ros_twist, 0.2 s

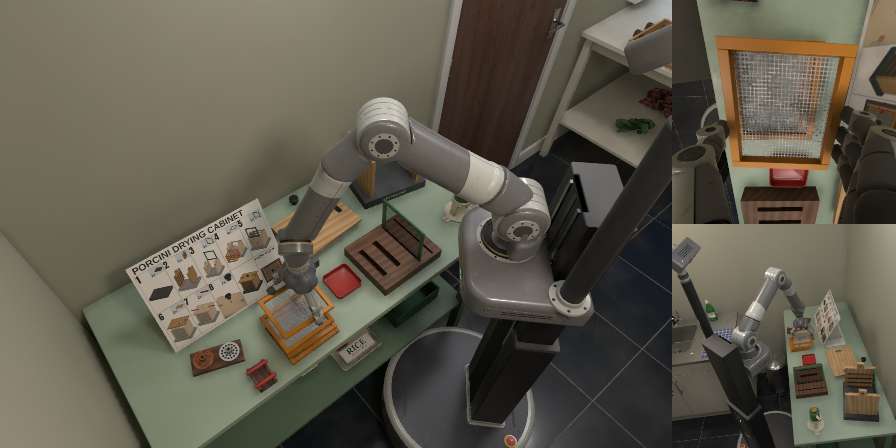R 583 55 107, 2 -1 -100, 69 -72 2, 142, tips 0 -85 177, 30 80 179, 0 80 179, -30 80 178. Base. Camera 371 781 1357, 9 -63 -77, -99 -13 -1

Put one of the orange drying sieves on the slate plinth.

twist: {linear: {x: -0.084, y: -0.122, z: 0.113}, angular: {x: 0.00, y: -0.04, z: -0.02}}
gripper: {position: 0.128}
thumb: {thumb_x: 0.000, thumb_y: 0.000, thumb_z: 0.000}
index: {index_x: 0.000, index_y: 0.000, index_z: 0.000}
middle: {middle_x: 0.000, middle_y: 0.000, middle_z: 0.000}
ring: {ring_x: 0.000, ring_y: 0.000, ring_z: 0.000}
cmd_vel: {linear: {x: 0.000, y: 0.000}, angular: {z: 0.00}}
